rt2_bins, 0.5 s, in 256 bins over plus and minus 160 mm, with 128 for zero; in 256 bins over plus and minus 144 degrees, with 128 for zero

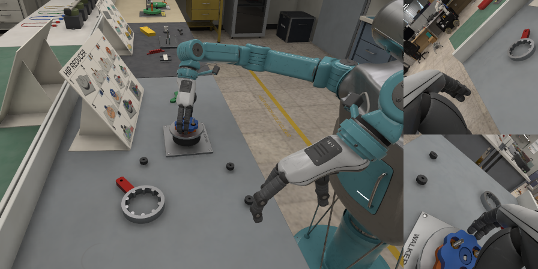R 639 -242 923, 3 -2 -100, 36 93 -1, 80, tips 16 -1 124, 23 94 125, 6 95 125. L 540 232 1061, 1 0 -100, -100 0 -1, 96, tips 15 12 123, 21 -106 124, 4 -106 125. Base. Camera 750 490 1409, -18 -79 -58, -98 19 3

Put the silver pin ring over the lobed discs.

0 115 130 170 128 128 127 41 128 128 128 128 128 128 128 128 128 128 128 128 128 128 128 0 128 128 128 128 128 128 128 128 128 128 128 128
